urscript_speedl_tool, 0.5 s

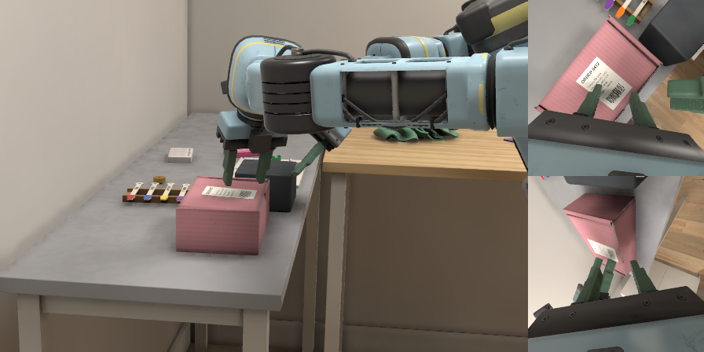R 47 343 1527, -61 64 -48, 75 66 -6, 50. L -26 365 1476, -14 93 35, 93 0 38, 50. Base. Camera 1250, 1 24 97, 100 -2 0

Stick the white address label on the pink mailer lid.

speedl(in_tool([-0.028, -0.042, -0.091, -0.30, 0.17, -0.05]), a=5) # right
rq_move(138) # right
speedl(in_tool([-0.105, -0.058, -0.159, 0.00, 0.00, 0.00]), a=5) # left
rq_move(138) # left
set_base([0.000, 0.000, 0.000])
